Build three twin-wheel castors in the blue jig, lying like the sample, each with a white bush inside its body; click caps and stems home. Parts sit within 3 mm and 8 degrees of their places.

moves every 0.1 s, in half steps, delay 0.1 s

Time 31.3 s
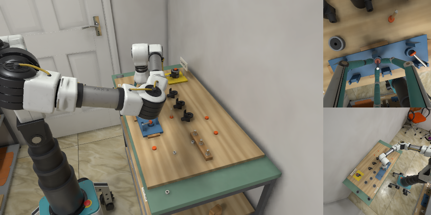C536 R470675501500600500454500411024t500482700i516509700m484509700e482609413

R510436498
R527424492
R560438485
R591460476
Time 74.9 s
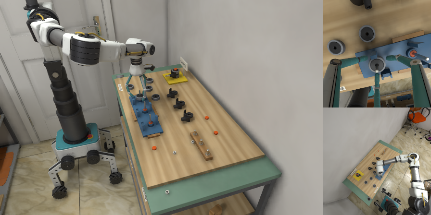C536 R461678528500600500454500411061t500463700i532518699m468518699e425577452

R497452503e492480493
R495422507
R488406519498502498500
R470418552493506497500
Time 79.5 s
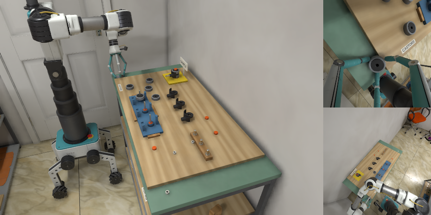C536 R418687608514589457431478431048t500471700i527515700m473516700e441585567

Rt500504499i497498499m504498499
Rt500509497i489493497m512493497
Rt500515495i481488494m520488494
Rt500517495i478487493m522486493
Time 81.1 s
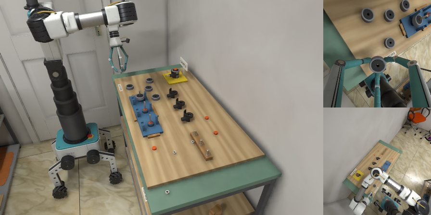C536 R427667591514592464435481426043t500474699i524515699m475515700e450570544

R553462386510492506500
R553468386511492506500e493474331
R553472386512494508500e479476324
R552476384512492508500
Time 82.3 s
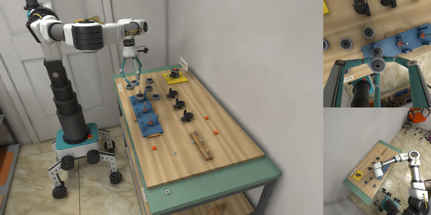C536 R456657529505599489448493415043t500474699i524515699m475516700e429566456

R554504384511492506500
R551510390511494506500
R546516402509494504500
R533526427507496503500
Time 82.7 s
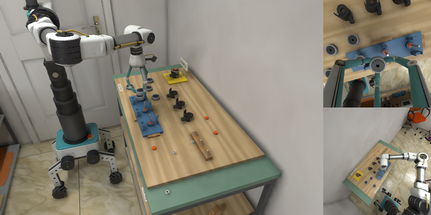C536 R466659509501600497452498412043t500474699i524515699m475516700e413571442

R519530455504496501500
R508522480
R501510494
hold
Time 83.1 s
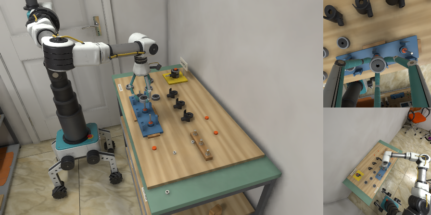C536 R470664501500600500454500411043t500474699i524515699m475516700e408574438

hold
Rt500515496m523487492
hold
hold
hold
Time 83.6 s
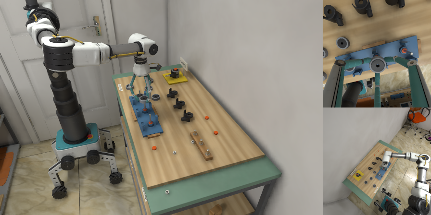C536 R470664500500600500454500411043t500474699i525514699m475516699e408574438

R497496505
hold
hold
Ri478488492m522487492
hold
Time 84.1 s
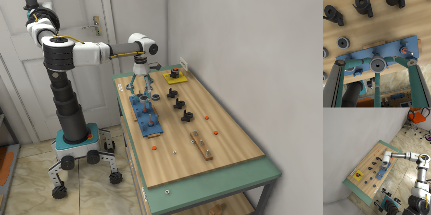C536 R470664501501600500454500411043t500474699i525514699m475516699e408574438

hold
hold
R498498502500500502500
R499500504
R499504504
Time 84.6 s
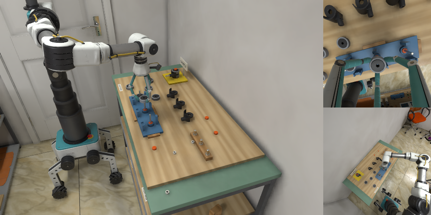C536 R470664501500600500454500411043t500474699i524514699m475515699e408574438

R498508502
R496510501
R496510501
R497510503
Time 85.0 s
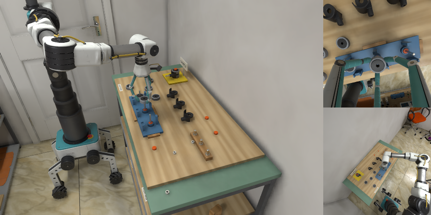C536 R470665501500600500454500411043t500474699i524514699m475515699e409575439

R498510502
R498512500
R498512500
R496510501
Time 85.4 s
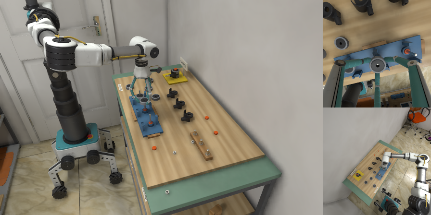C536 R470668501499600500454500411043t500474699i524514699m475515699e409575439

R497510503
R497510503
R498510500
R498510500
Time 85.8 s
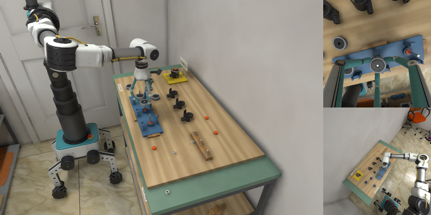C536 R470670501500600500454500411043t500474699i524514699m475515699e410575439

R498510500
R496510501
R498510500
R498510500
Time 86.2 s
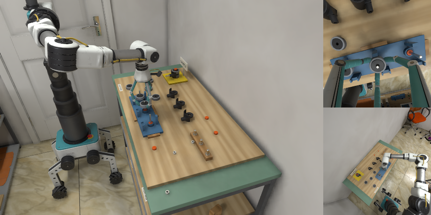C536 R470672501500600500454500411043t500474699i524514699m475515699e410576439

R498510502
R497512503
R497512503
R496510501
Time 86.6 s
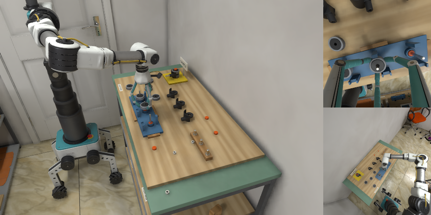C536 R470675501500600500454500411043t500474699i524514699m475515699e411576440

R498510500
R498510500
R498508502e505496503
hold
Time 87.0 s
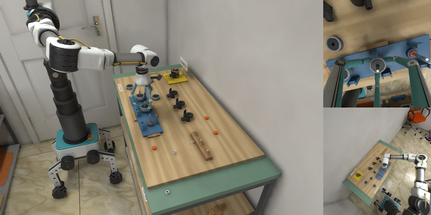C536 R470677501499600500454500411043t500474699i524514699m475515699e411577440

hold
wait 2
Rt500507498i489494497m511493497
Rt500499500i500500501m500500501
Ri501500500m499501500
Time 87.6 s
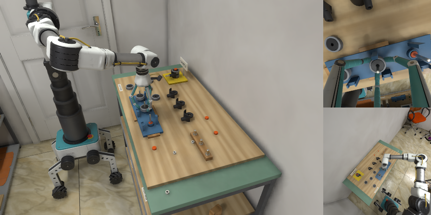C536 R470678501500600500454500411044t500473699i525515699m474515699e412576441

Rt500499500i501501500m499501500
Rt500499500i501501499m499501499
Rt500498500i502501500m498501500
Rt500491500i506503500m494503500
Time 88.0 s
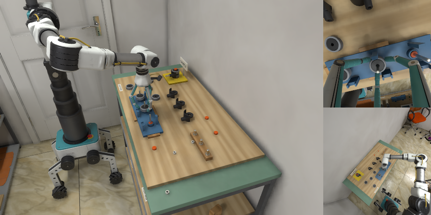C536 R470678501500600500454500411049t500471699i527516699m472517699e412576441

Rm495502500
Rm498501500
hold
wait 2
R498486500
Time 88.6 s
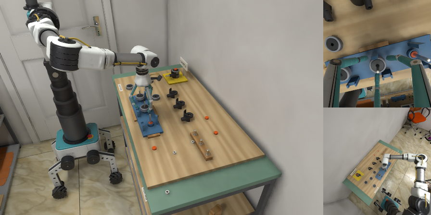C536 R470678501500600500454500411062t500463699i532519699m468519700e412576441

R496468501
R497442503
R498418502
R499412523
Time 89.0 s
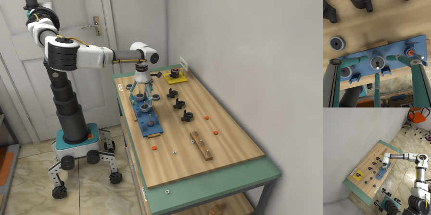C536 R470672501500600500454500411062t500463699i532519699m468519700e410575440

R498422558
R499446597
R500468619e572472556
R499488625e581474568
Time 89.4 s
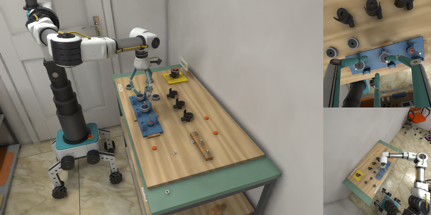C536 R470660512500600500454500411062t500463699i532519699m468519700e414572442

R498498628e579478577
R497510626e575488580
R499518625e572494584
R499528623e569502589
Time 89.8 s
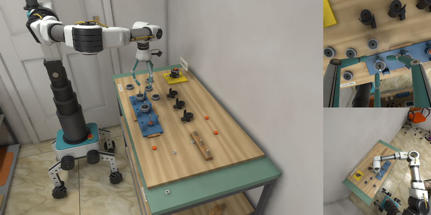C536 R470660534499600499454499411062t500463699i532519699m468519700e429568456

R498536619e563508590
R498548609e554514584
R498556593
R497562568
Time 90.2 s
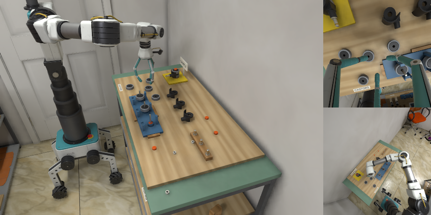C536 R470667555499600500454499411062t500463699i532519699m468519700e441568473

R497560540
R498544517
R499522504
hold
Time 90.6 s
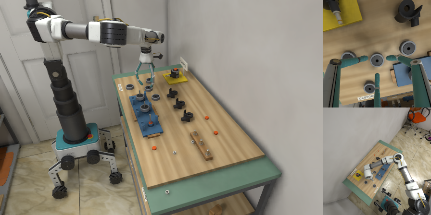C536 R470677562499600500454499411062t500463699i532519699m468519700e446573483

hold
hold
R496512501
R496524501
R496536501
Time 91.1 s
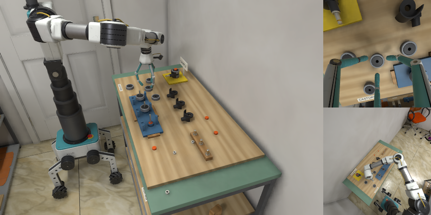C536 R470678562500600500454500411062t500463699i532519699m468519700e446574483

R498534502502498498500
R498522502
hold
R498500500
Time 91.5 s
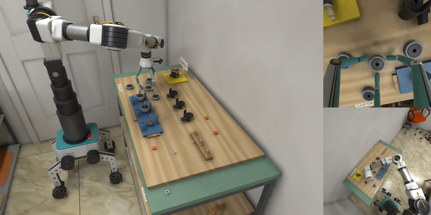C536 R470684562500600501455500411062t500463699i532519699m468519700e446577483

hold
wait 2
Rt500502500i498499500m502498500
Rt500504500i496497500m504497500
Rt500504500m504497500
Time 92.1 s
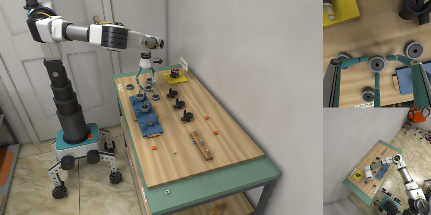C536 R470685562500600501455501411059t500464699i531518699m469518700e446577483

Rt500504500i496498500m505498500
Rt500504500i496498500m505498500
Rt500504500i496498500m505497500
Rt500504500i496498500m504497500
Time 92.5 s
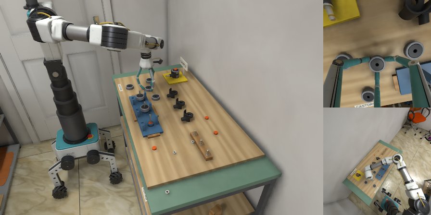C536 R470685562500600501455501411047t500470699i526515699m475515700e446577483

Rt500502500i496498499m504497499
Rt500509498i488493497m512493496
Rt500515496i481489494m520489493
Rt500517495i479488493m521488493
hold
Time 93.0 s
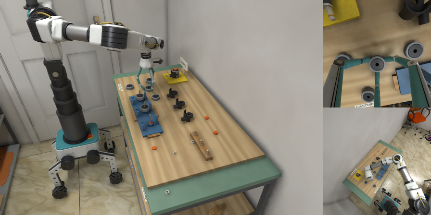C536 R470685562500600501455501411044t500472699i525514699m477514699e446577483

Rt500515496i479488493
Rm520487493
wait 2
R498478500
R496456501
R490426494
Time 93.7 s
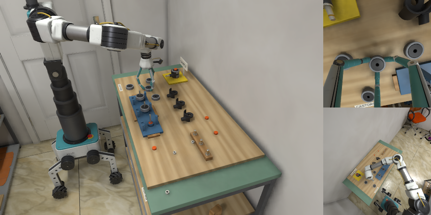C536 R470684562500600501455501411043t500472699i525514699m477514699e446577483

R482408484e482454465
R468398466
R454400449
R438416432
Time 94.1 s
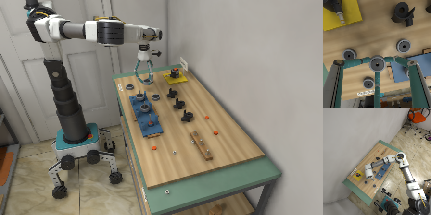C536 R468670559501600501455501411043t500472699i525514699m477514699e443569477

R429434421498502502500
R426458416
R429478420
R443500437
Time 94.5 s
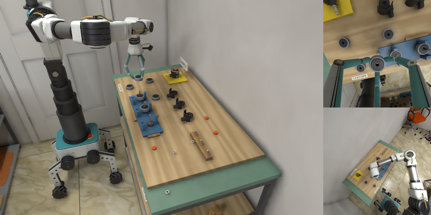C536 R457657546501600501454501411043t500472699i525514699m477514699e433566462

R458514458
R477516480
hold
R496500501
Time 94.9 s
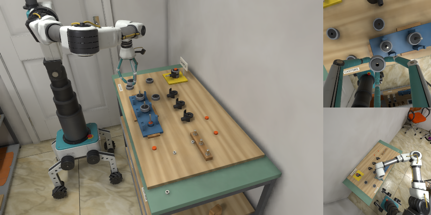C536 R449659536500600501454501411043t500472699i525514699m477514699e425568453

hold
hold
B500497500
B501489500
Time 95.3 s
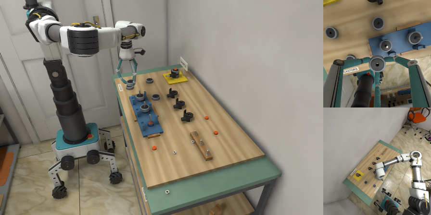C536 R448659536500600500454500411043t500472699i525514699m477514699e425568453

R498498498i478489493 B503478501
B505466501
B506456501
B507449501
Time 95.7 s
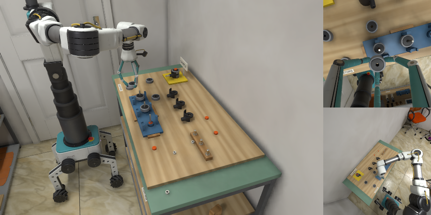C536 R453659528500600500454500411043t500472699i524515699m476514699e428568444

B507444501
B508440500
B508439500
B508440501
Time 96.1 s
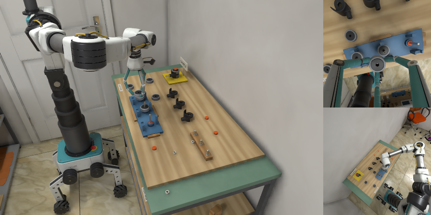C536 R464659504500600500454500411043t500472699i524515699m476514699e439568422

B508443501
B507448501
B506456501
B504465501
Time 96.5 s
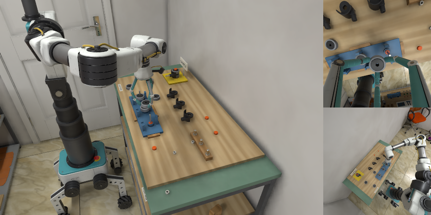C536 R474659482500600501455501411043t500472699i524515699m476514699e450568401

Ri479487493m521488493 B503475500
B502486500
hold
hold
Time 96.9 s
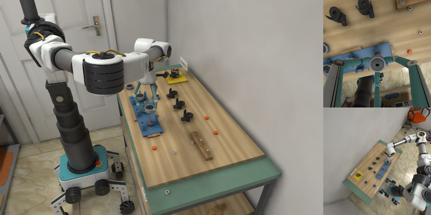C536 R478659474500600501455501411043t500472699i525514699m477514699e456568392

hold
hold
hold
hold
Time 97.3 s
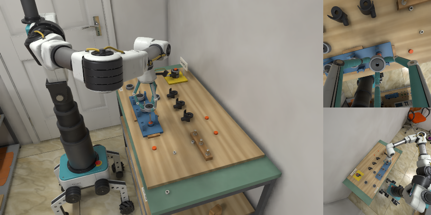C536 R477659475500600500455500411043t500472699i525514699m477514699e456568392

hold
hold
Ri478489492
hold
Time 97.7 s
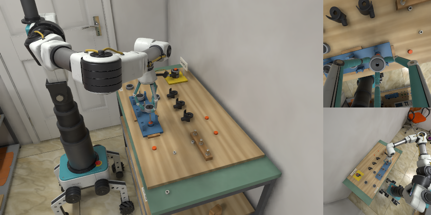C536 R478659474500600500455500411043t500472699i525514699m477514699e455568391

hold
R498506498
R499514496
R499520496
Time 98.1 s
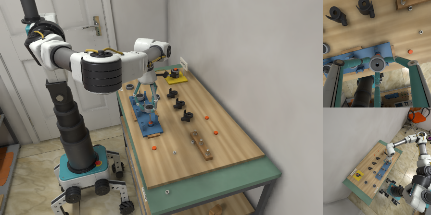C536 R478660474500600500455500411043t500472699i524515699m477514699e455568391

R500520498
hold
hold
hold
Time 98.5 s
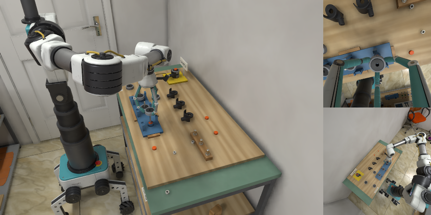C536 R478663474500600500455500411043t500472699i524515699m477514699e455570391

hold
R496500501498502498500
hold
R496504501
R496506501
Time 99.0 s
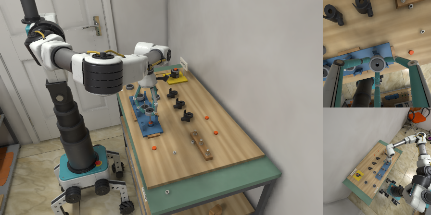C536 R478663474500600500454500411043t500472699i524515699m477514699e456570391

R496510501
R497510503i479488493
R498510502
R498510502
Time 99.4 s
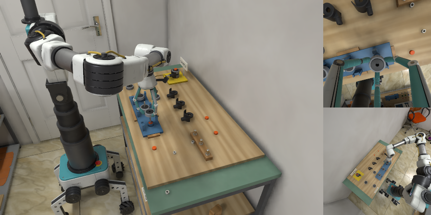C536 R478666474500600499454500411043t500472699i524515699m477514699e456570391

R498512500
R496512501
R497510503
R498510502
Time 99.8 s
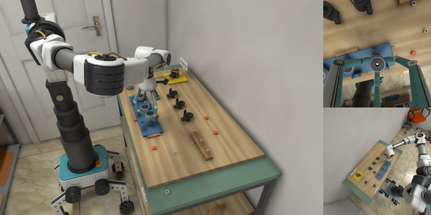C536 R478668474500600499454500411043t500472699i524515699m477514699e456571391

R498510502
R498512500
R498510500
R498510500
